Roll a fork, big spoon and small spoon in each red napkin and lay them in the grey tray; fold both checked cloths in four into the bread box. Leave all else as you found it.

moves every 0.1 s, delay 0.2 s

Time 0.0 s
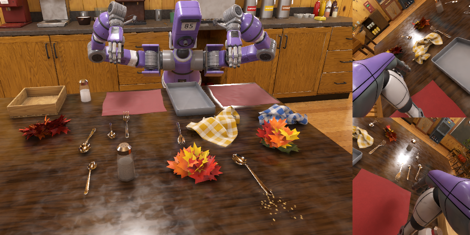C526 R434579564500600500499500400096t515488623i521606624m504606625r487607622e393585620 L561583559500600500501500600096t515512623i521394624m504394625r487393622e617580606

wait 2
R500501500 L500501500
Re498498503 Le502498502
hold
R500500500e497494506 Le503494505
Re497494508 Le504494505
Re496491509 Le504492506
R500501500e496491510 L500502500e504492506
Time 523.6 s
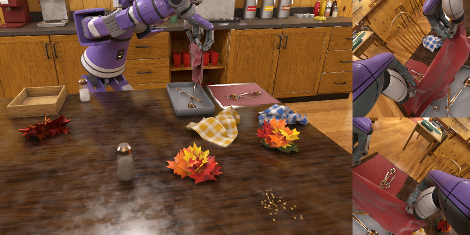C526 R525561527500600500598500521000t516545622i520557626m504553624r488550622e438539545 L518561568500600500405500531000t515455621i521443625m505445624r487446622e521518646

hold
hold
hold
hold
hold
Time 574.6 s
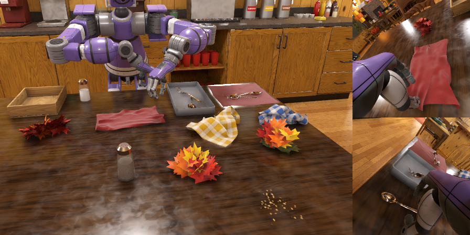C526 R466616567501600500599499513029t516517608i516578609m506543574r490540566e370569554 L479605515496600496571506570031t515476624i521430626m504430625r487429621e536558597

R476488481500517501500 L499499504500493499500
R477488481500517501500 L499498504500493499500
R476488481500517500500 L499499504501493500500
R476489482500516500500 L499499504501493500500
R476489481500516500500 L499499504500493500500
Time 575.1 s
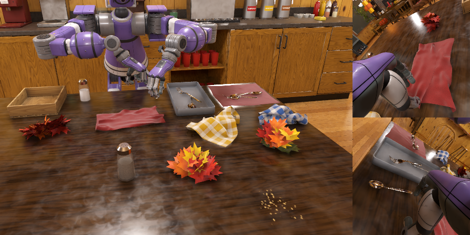C526 R454610557500600500599500483032t516515609i516579609m506543574r490540566e356565556 L478605518497600496561505579031t515476624i521430626m504430625r487429621e537557599

R478490481500516500500 L500500504500492500500
R480491481500516500500 L499500505501491500500
R482495482500516501500 L499500506501490499500e502496503
R483497481500517501500 L499501507500490499500e502495503
R486499481500517500500 L498501507500489500500
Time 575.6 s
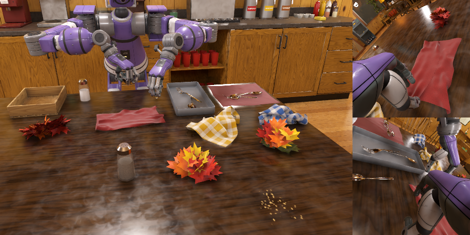C526 R442605548501600500589499455032t516515609i516579609m506543574r490540566e345562560 L478605520498600497548504588031t515476624i521430626m504430625r487429621e539556600

R487500481500516500500 L498502508501489500500
R487500481500516500500 L498502508501489500500
R487500481500516500500e497496501 L499502508501489500500
R487500481500516500500 L499502508501488500500
R487500481499516500500 L499501508500488500500
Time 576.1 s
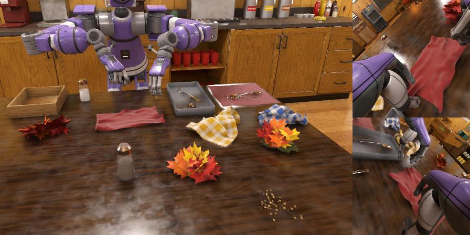C526 R434604538501600500572499430032t516515609i516579609m506543574r490540566e341562562 L477605524499600497530503595031t515476624i521430626m504430625r487429621e539555601

R487500481500517500500 L498502508500489500500
R487500482500517500500 L498502508501489500500
R487500481500516500500 L498502508501489500500
R487501482500516501500 L498501508501489499500e498496496
R488500483500515501500 L498501507501490499500e498497496
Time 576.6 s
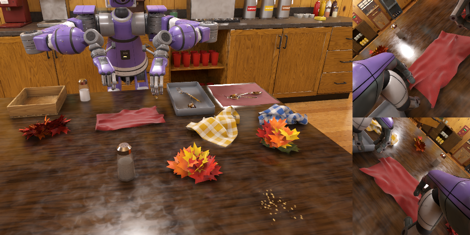C526 R427604528501600500547499412032t516515609i516579609m506543574r490540566e340561563 L476606528499600498508502600031t515476624i521430626m504430625r487429621e539557601

R491500486499512500500 L499501505500491500500
R493500490499509500500 L499502505501494500500
R495501494500506500500 L499501503501497500500
R498500497 L500500501500498500500
hold
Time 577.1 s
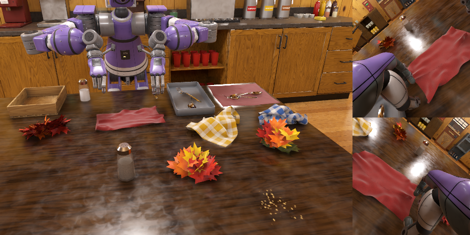C526 R422604520501600499526499404032t516515609i516579609m506543574r490540566e341561562 L476607532499600499493501600031t515476624i521430626m504430625r487429621e538556599

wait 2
Rt500499501i500501502m500500501
Rt501496507i500507509m499501511r500499505
Rt503487514i502516515m498511532r499502527
Rt500479513i503521512m498540546r498528551
Rt498480507i505515506m498559538r497557549
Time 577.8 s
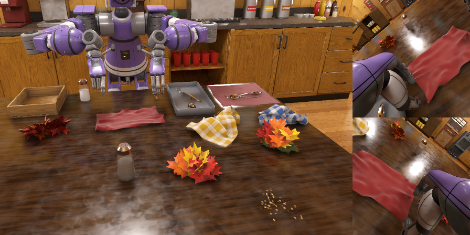C526 R422604520501600499525499403037t516512613i515584616m506543581r490539569e341561562 L476607532499600499492501600031t515476624i521430626m504430625r487429621e538556599

Rt498487501m500551518r499558528
Rt499495500i503503500m500524502r500541505
Rt500497499i501502499m500509499r500516498
Rr500508498
hold
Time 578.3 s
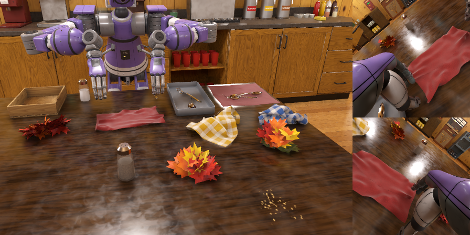C526 R422604520501600499525499403096t515489623i521604625m504603625r488602623e341561562 L476607532499600499492501600031t515476624i521430626m504430625r487429621e538556599

Rt500499500
hold
hold
hold
hold
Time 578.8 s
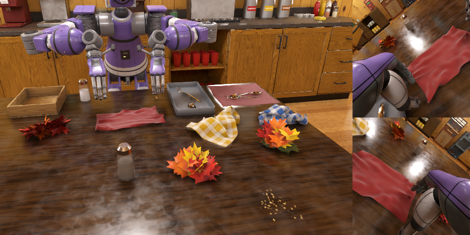C526 R422604520501600499525499403096t515487623i521602626m504606625r488607621e341561562 L476607532499600499492501600031t515476624i521430626m504430625r487429621e538556599

R500501499t500505501i500498500m500495500r500494500 L499501500
R500502499t500510501i500492500m500489500r500489500 L499502499
R500503498t500512501i500492499m500488500r500488500 L499503498
R499505497t500513500m500488500r500488500 L498504498
R499506496t500513500i500493499m500488500r500487500 L498505497
R499507496500501500500t499513500i500489500m500488500r500488500 L497506497
R500508496t500514500i500487500m500488500r500488500 L497506497500499499500
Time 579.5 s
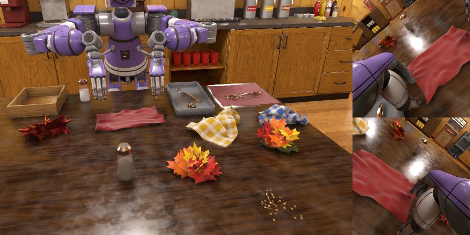C526 R421606519501600500526499403077t516501624i521592625m504593625r488593621e341562562 L475608531499600499492501600031t515476624i521430626m504430625r487429621e537557598

R500508496t500512500i500488500m500488500r500488500 L497507497
R499507496t500510500i500488500m500488500r500489500 L498507496
R499507496499501500500t500499500i500499500m500499500r500495500 L498506496
R499508495t500504499i500497499m500499499r500497500 L497505496
R499508495500501501500t500502500i500497500m500498500 L497506497500499500500
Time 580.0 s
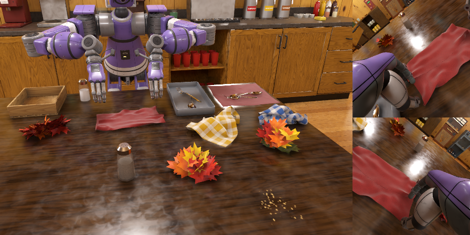C526 R421610517501600500525500403040t515520624i521575625m504574625r488574621e341564562 L474611529500600499491501600031t515476624i521430626m504430625r487429621e535559596

R499507496e502499499 L497507497
R500507496t500499500i500501500m500501500 L497506497
R500507496t500505500i500498500m500499500 L497506497
R499508496t500502500i500499500 L498506497500499500500
R499508496500501500500t500503500 L498506496
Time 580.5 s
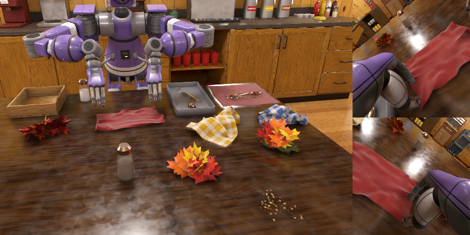C526 R421613515500600499523499403034t515522624i521571625m504571625r488571621e342565562 L473615528500600499490501599031t515476624i521430626m504430625r487429621e534561594

R499508496t500499500m500499500 L497506496
R500508496 L497507497
R500509497 L498508498
R499510498 L499510498
R499511499 L500511499
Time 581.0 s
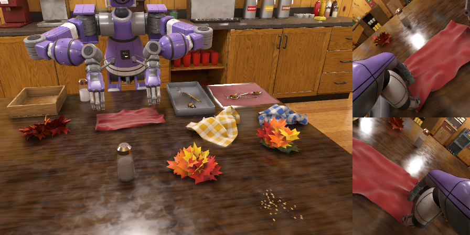C526 R420618512500600499523500403031t515524624i521570625m504570625r488571621e343567562 L471618526500600499489501599031t515476624i521430626m504430625r487429621e532562592

R500511499 L500511500e499502499
R500509500 L500509500
R500507500 L500506500
R500504500 L500505500
R500503500
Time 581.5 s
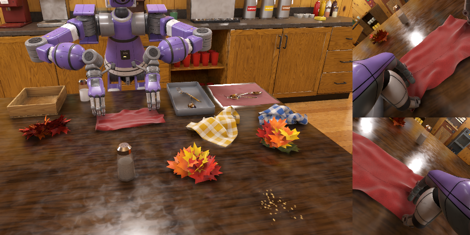C526 R420623512500600499523500403031t515524624i521570625m504570625r488571621e343570563 L471623525500600499489501599031t515476624i521430626m504430625r487429621e531564592

hold
hold
hold
L500501500
R500501500
R500502500 L500502500
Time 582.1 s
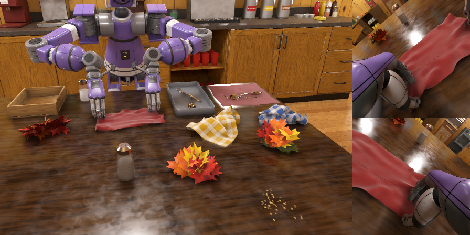C526 R420624512500600499523499403031t515524624i521570625m504570625r488571621e343570563 L471624525500600499489501599031t515476624i521430626m504430625r487429621e531565592

R500503500 L500503500
R500503500 L500503500
L500502500
R500501500
hold
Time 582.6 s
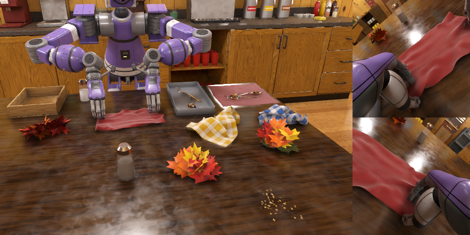C526 R420626512500600499523499403031t515524624i521570625m504570625r488571621e343571563 L471626525500600499489501599030t515476624i521431625m504430625r487429621e531566592

L500501500
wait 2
R500502500 L500502500
L500503500
R500503500 Li501499500
Rt500502500i500498500m500498500r500498500 L500504500t500499500i500501500m500502500r500502500
R500504500t500507499i500497500r500494500 Lt501495500i500503500m500501500r500506500
Rt501515497i500492498m500496499 Lt501489498i500506499m500502499
Rt502521494i500490497m500495498 Lt502483496i500509498m500503499
Rt502518494i500490497m500494498r500497500 Lt502482496i500509498m500505499r500503500
Rt501507498i500495499m500497500r500497500 Lt501489497
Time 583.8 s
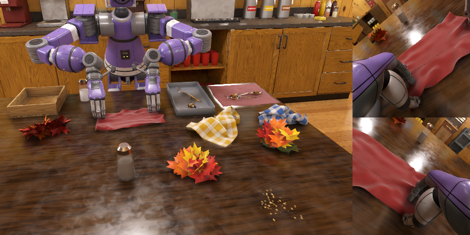C526 R420626512500600499523499403024t515529623i521566625m504568625r488566621e343571563 L471626525500600499489501599027t515474624i521433625m504432625r487434621e531566592

R500503501t499496502i500501501m500500501 Lt500497499m500503500r500503500
Rt499493503r500497500 L500503501t499502501i500501500r500504500
Rt499493503i500502502m500501502 Lt499505502i500499501
R500504500t499494503i500503502 L500504500t499506502i500498501m500500501
Rt500495502i500504502r500498500 Lt499505502r500501500
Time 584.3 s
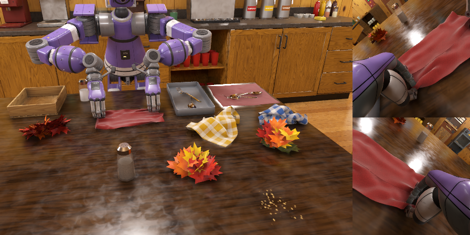C526 R420626512500600499523499403006t516540621i521559623m504562623r488562621e343572563 L471626525500600499489501599005t516459621i521441623m504437624r487438621e531566592

Ri500503501m500501501r500498500 Lt499504501i500497501r500501500
R500504501t500494502i500504501m500501501r500498500 Lt500504501
Rt499493502r499500500 Lt500505501i500497501m500499501r500499500
Rt499494502r500503500 Lt499506502i500496501m500500501r500495500
Rr500505500 Lm500498501r500497500
Ri501501501m500501501 Lt500500501i500499501m500499501r500501500
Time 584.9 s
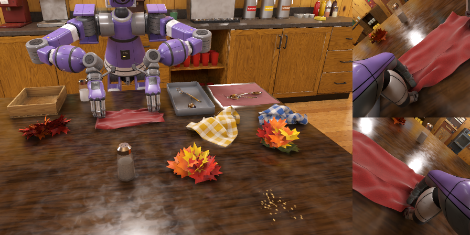C526 R420626512500600499523499403011t515535623i520561625m504562624r487559621e344571563 L471626525500600499489502599011t516464623i521441624m504437624r487440621e531566592

R500504500t500494501i501501501 Lt500495499i500502500m500501500r500504500
Rt500496501i501500501m500499501r500499500 L500504501t500493498i500504499
Rt500501500i500499500r500495500 Lt501488496i500507498m500504499
Rt501508498i500497499m500499499 Lt501492497m500503499r500501500
R499504501t501509498i500497499m500499499r500496500 L500504501
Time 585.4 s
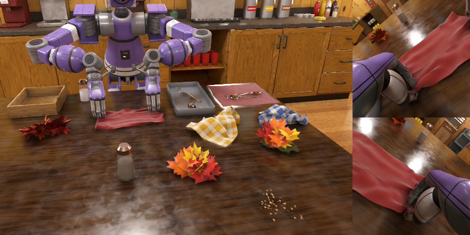C526 R420626511500600499522499403013t515533624i521561625m504561625r488563622e344571563 L471626525500600499489501599005t516460622i521441624m504438624r487441621e531566592

Rt501509498i500496499m500498500r500498500 Lt501494498i500504499m500502500r500501500
Rt501511496i499494498m500497499 Lt501490496i500506498m500503499
Rt501513495i499492497m500496499r500499500 Lt501489496i499507498r500501500
Rm500496499r500498500 Lt501489496m500503499r500501500
R500504500500501500500 L500505501i499508498
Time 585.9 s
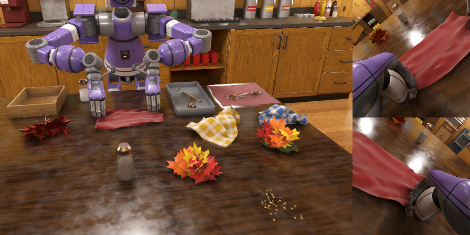C526 R420626512500600499523499403000t516543622i521557624m504559624r488558622e343571563 L471626525500600499489502599000t516457621i521443624m504441624r487442621e531566592

Rt501512495i500492497 Lt501489496r500502500
Li500509497m500503499
L500504500
Rr500499500
Ri500491497m500496499 Lt501488495m500503499r500501500
hold
Rt501513495
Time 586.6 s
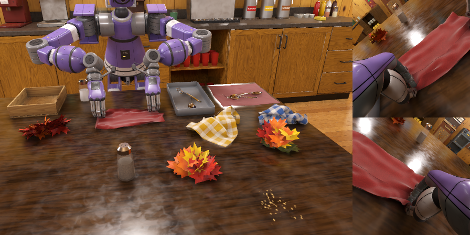C526 R420626512500600498522498402000t516543622i521558624m504558624r488555622e344572563 L471626525500600499489501599000t516456622i521443624m504443623r487445621e531566592

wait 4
Ri499490497
hold
hold
Rt501514494m500496498r500499500
hold
R499503501 L501503500
R499500500 L501500500501499500500
R500496499 L501496499
R500492499m501496499 L501492498i499510497
R500488499501499500500 L501488497t502488495m500502500
R500487498 L501486497501500500500
R500486497i500489496 L501486497t502487495m500502500r500501500
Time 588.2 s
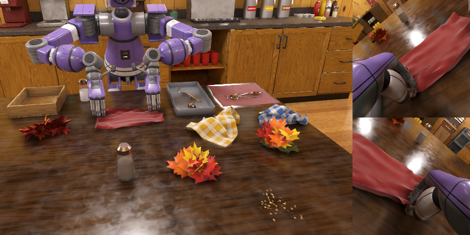C526 R420624511500600499522499402000t516543622i521558625m504557624r488554622e343571563 L471624525500600499488501599000t515456621i521443624m504444623r487446621e531565592

R500485496m500496498 L502486495i500511496m500503499
R501484494 L503484492
R502481491 L503481490t502486494r500501500
R502479489 L503479487e497487495
R503477486e507485494 L504477484e496485494
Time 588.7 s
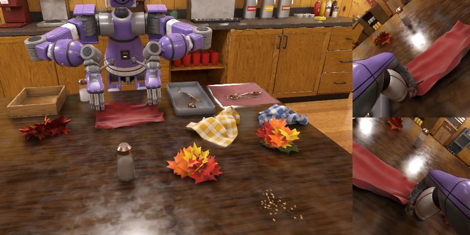C526 R420617510500600500523500403000t516543622i522557625m504557624r488554622e344568562 L472617522500600500488500599000t515455622i521443625m504445624r487446621e531562591

R503476485 L504476482
R503474484 L504475482
R503475484 L504475482
R503476484 L504476482
R502475484 L504476482
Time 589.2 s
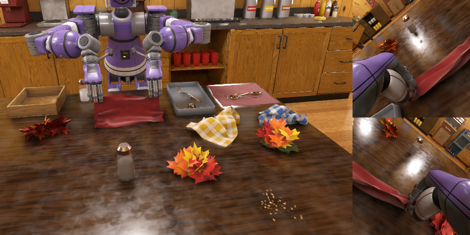C526 R422604502500600500523500403000t516543622i522557625m504557624r488554622e347561559 L474604514500600500488500599000t515455622i521443625m504445624r487447621e528555588

R502475485 L503474482
R502475486 L504475484
R503474486 L503474485e491485493
R502474487 L503474486e492484495
R502472488 L503472486
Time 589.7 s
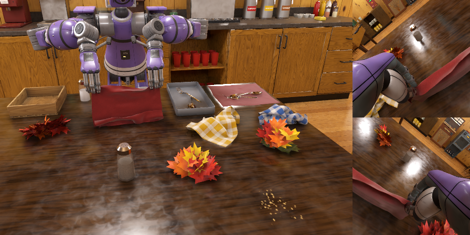C526 R423591494500600500523500403000t516543622i522557625m504557624r488554622e353555556 L476591505500600501488499599000t515455622i521443625m504445624r487447621e524550584

R502472489 L503472487
R502473489 L502473488
R502472488e512482498 L503472487
R502473489 L503474488
R502476491 L502476489
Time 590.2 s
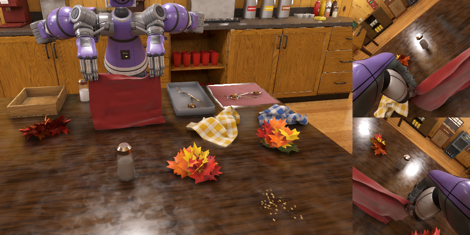C526 R424577488500600500523500403000t516543622i522557625m504557624r488554622e359548554 L477577498500600501488500599000t515455622i521443625m504445624r487447621e519543581

R501482493 L501481492
R500488495 L501487495
R500493497 L501494497
hold
hold
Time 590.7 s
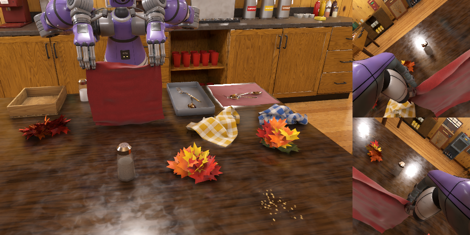C526 R424566484500600500523500403000t516543622i522557625m504557624r488554622e364541554 L478566493500600501488499599000t515455622i521443625m504445624r487447621e514538579

L500500500
hold
hold
hold
hold
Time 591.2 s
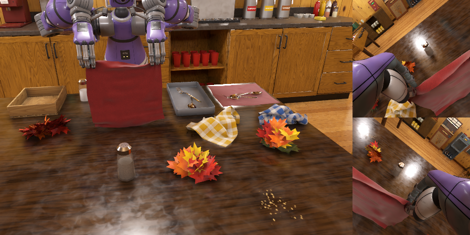C526 R425565483500600500523500403000t516543622i522557625m504557624r488554622e365541554 L478565492500600500488500599000t515455622i521443625m504445624r487447621e513537579

hold
hold
hold
hold
hold
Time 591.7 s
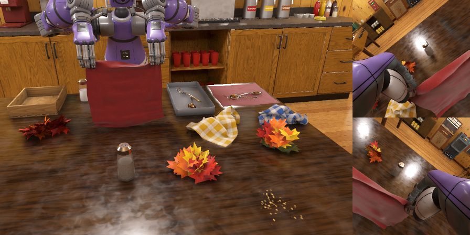C526 R425565483500600500523500403000t516543622i522557625m504557624r488554622e365541554 L478565492500600500488500599000t515455622i521443625m504445624r487447621e513537579

hold
hold
hold
hold
hold
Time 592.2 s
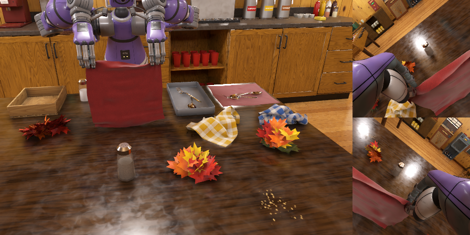C526 R425565483500600500523500403000t516543622i522557625m504557624r488554622e365541554 L478565492500600500488500599000t515455622i521443625m504445624r487447621e513537579

hold
hold
hold
R500500498 L500500498499500500500
R500500495499500500500 L500500495
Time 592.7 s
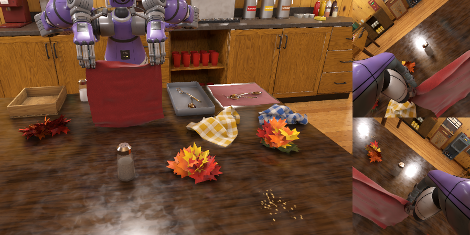C526 R425565483500600500523500403000t516543622i522557625m504557624r488554622e365541554 L478565492500600500488500599000t515455622i521443625m504445624r487447621e513537579

R501500491497500500500 L501500492497500500500
R501500488496500499500 L501499489496500500500
R501500485495500499500 L502499485495500500500
R501501484494500499500 L501500483494500499500
R500502484495500498500 L501501484494500499500
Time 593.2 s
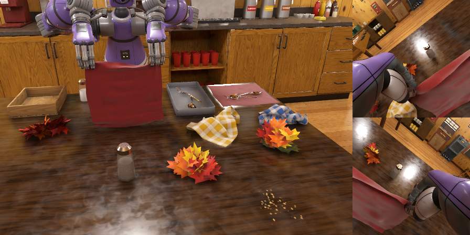C526 R425565480501600496523496403000t516543622i522557625m504557624r488554622e366541553 L479565489500600497488503599000t515455622i521443625m504445624r487447621e512538578

R500503487495500498500 L500503488494500499500e499500498
R500505491496501499500 L501505492
R500508496 L500508496497500500500
R500511500499500500500 L499511500
R499513504 L500514504
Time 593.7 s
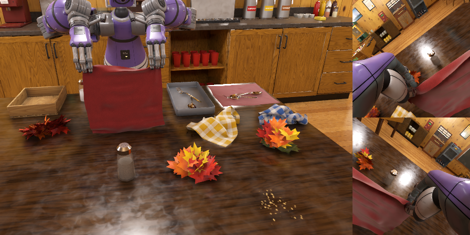C526 R425566472503599488522487403000t516543622i522557625m504557624r488554622e367543553 L479566482502599487488513598000t515455622i521443625m504445624r487447621e510539577

R499514506 L499514506501500500500
R498515508501500500500 L499515508
R498517510503500500500e493504500 L498516510503500500500
R498518511504500501500 L498518512504500501500
R498517512504500501500 L498517512504500501500
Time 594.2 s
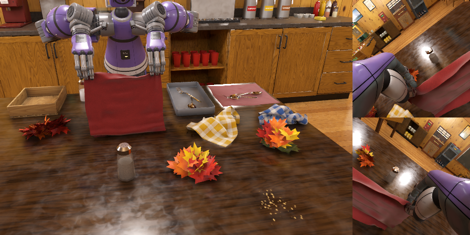C526 R425572474503599487522487403000t516543622i522557625m504557624r488554622e364548553 L478572483501599487488513598000t515455622i521443625m504445624r487447621e513542578

R497518513505500501500 L498518513504500501500
R497518514505500501500 L497519514505500500500
R498519514504500501500 L497519514505500500500
R498519515504500501500 L497518514504500501500
R497518515503500501500 L497519515503500501500e508505505
